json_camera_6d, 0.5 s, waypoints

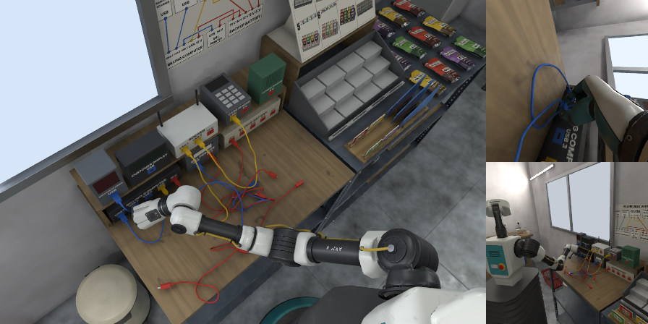R -330 166 1161, -51 -8 86, -74 56 -38, 4, tips 16 33 124, 15 60 126, 7 45 63, -10 43 56, -22 42 51. Base. Camera 1967, 5 -50 -86
{"arm": {"position": [-0.330, 0.166, 1.161], "rotation": [0.449, 0.825, 0.343, -0.735, 0.560, -0.383], "gripper": 0.004, "thumb": [0.016, 0.033, 0.124], "index": [0.015, 0.060, 0.126], "middle": [0.007, 0.045, 0.063], "ring": [-0.010, 0.043, 0.056], "little": [-0.022, 0.042, 0.051]}, "base": [0.000, 0.000, 0.000]}

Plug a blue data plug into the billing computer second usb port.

{"arm": {"position": [-0.338, 0.158, 1.165], "rotation": [0.458, 0.822, 0.338, -0.726, 0.565, -0.391], "gripper": 0.000, "thumb": [0.017, 0.048, 0.120], "index": [0.018, 0.045, 0.121], "middle": [0.006, 0.045, 0.063], "ring": [-0.011, 0.044, 0.055], "little": [-0.021, 0.041, 0.051]}, "base": [0.000, 0.000, 0.000]}
